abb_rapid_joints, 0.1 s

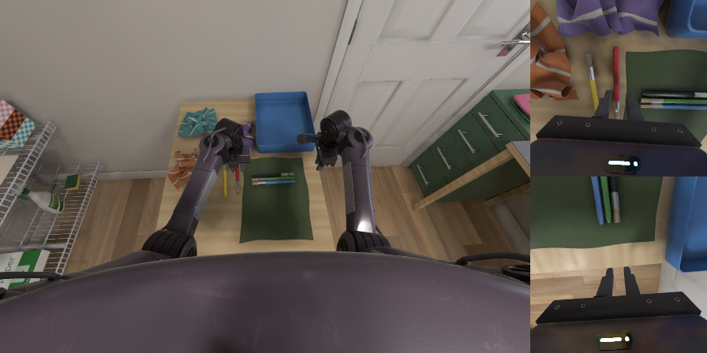R joints 18 -3 10 79 -44 -99 -56, 530 -219 841, 0 0 -100, 100 1 0, 19. L joints 21 -5 -13 69 -17 -91 28, 542 85 813, 0 0 -100, -5 -100 0, 26. Torso joints 807. Base. Camera 122 -4 1500, 49 -2 -87, -4 -100 0
T_ROB_R: MoveAbsJ [18.3,-2.9,10.5,78.9,-44.2,-98.6,-55.7], vmax, fine, tool0;
T_ROB_R: g_MoveTo 18.7;
T_ROB_L: MoveAbsJ [21.2,-5.3,-13.2,69.4,-16.5,-90.9,27.8], vmax, fine, tool0;
T_ROB_L: g_MoveTo 25.7;
Set_torso [806.6];
Set_base [0.0,0.0,0.0];

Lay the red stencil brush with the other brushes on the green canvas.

T_ROB_L: MoveAbsJ [21.2,-4.9,-13.4,68.1,-14.8,-89.5,29.5], vmax, fine, tool0;
Set_base [0.1,0.1,0.0];
